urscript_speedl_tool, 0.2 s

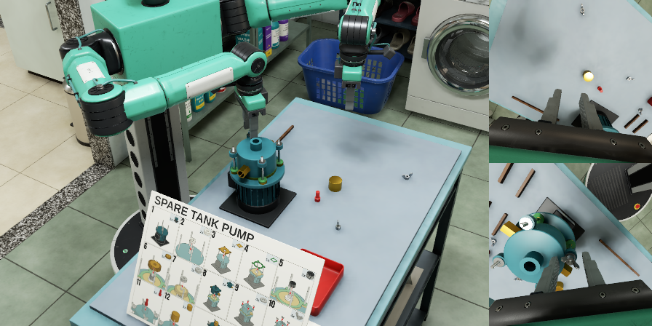R -19 904 1306, -1 100 1, -33 -1 94, 38. L 249 864 1362, 0 100 0, -16 0 -99, 30. Base. Camera 1123, -2 61 79, 100 4 0

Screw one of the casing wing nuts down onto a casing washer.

speedl(in_tool([0.000, 0.000, 0.000, -0.01, 0.00, -0.02]), a=5) # right
rq_move(239) # right
speedl(in_tool([0.000, 0.000, 0.000, 0.00, 0.00, 0.00]), a=5) # left
rq_move(186) # left
set_base([0.000, 0.000, 0.00])
